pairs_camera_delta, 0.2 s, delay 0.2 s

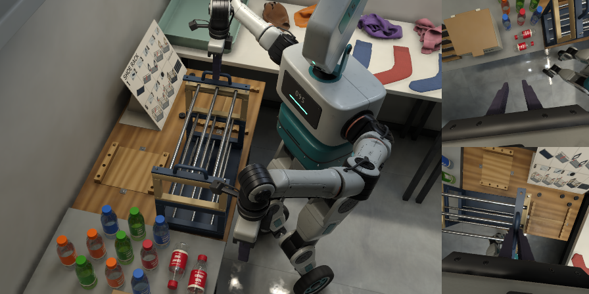R -15 -258 1636, -5 67 75, 18 -73 66, 12. L 60 243 1111, -4 66 75, 28 -71 64, 38. Base. Camera 2174, 4 -66 -75

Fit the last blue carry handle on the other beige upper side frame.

R: position x=+2 y=-8 z=+12 rotation rx=-0.4 ry=+0.2 rz=+0.5 grip=-12 | L: position x=+0 y=+0 z=+0 | base forward=+0 left=+0 turn_left=+0.0
